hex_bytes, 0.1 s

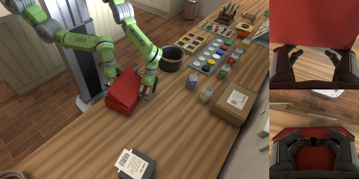R -106 656 580, 12 99 -7, 49 0 87, 68, tips 18 -42 146, 18 42 147, -18 42 146, -18 -42 147. L 72 689 537, -4 98 -17, 50 17 85, 68, tips 18 42 146, 18 -42 146, -18 -42 147, -18 42 146. Base. Camera 727, 0 77 64, 100 0 0

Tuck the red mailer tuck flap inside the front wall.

7FC7FF80380080080074E8008008008008008008008008008008008007C77EB71E7FB7FE7DE726800800800800800800800800800800800800800800800
